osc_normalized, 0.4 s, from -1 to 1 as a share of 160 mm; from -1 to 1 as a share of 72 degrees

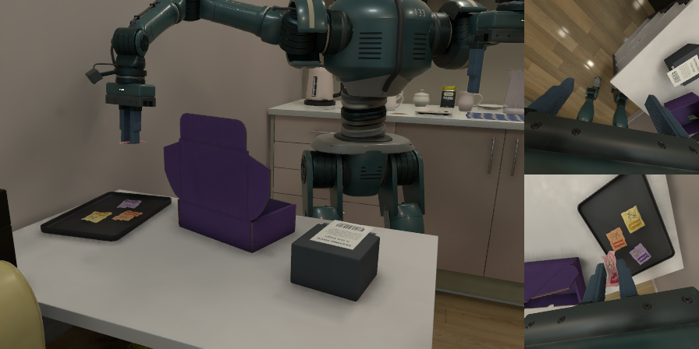R 195 -641 195, 6 -6 -100, -65 -76 0, 18. L 498 46 331, 0 0 -100, 0 -100 0, 110. Base. Camera 1220 -486 377, -96 14 -26, 14 99 1

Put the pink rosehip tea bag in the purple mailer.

[-0.255, 0.338, 0.126, -0.024, -0.025, -0.019, 0.69, 0.000, 0.000, 0.000, 0.000, 0.000, 0.000, -1.00, 0.000, 0.000, 0.000]
